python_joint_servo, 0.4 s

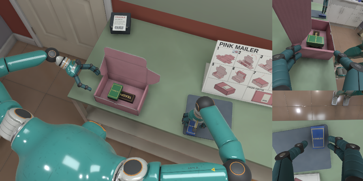R joints 82 92 -78 111 93 -71 -57, 426 -378 66, -1 0 -100, -10 100 0, 54, tips 0 -36 145, 12 35 147, -12 35 147. L joints 51 81 -48 109 138 -47 19, 427 171 106, 3 -85 -52, -99 -10 10, 88, tips 0 53 145, 12 -52 146, -12 -52 146. Torso joints 448. Base. Camera -34 -305 1232, 39 20 -90, 41 -91 -2
right.servo_j([1.428, 1.598, -1.366, 1.938, 1.624, -1.247, -0.998])
right.gripper.move(0.054)
right.move_thumb(0.000, -0.036, 0.145)
right.move_index(0.012, 0.035, 0.147)
right.move_middle(-0.012, 0.035, 0.147)
left.servo_j([0.881, 1.411, -0.841, 1.900, 2.408, -0.825, 0.324])
left.gripper.move(0.088)
left.move_thumb(0.000, 0.053, 0.145)
left.move_index(0.012, -0.052, 0.146)
left.move_middle(-0.012, -0.052, 0.146)
torso.move(0.448)
base.move(0.000, 0.000, 0.000)

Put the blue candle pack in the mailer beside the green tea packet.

right.servo_j([1.359, 1.542, -1.391, 1.902, 1.558, -1.172, -0.991])
right.gripper.move(0.043)
right.move_thumb(0.000, -0.031, 0.145)
right.move_index(0.012, 0.030, 0.147)
right.move_middle(-0.012, 0.030, 0.147)
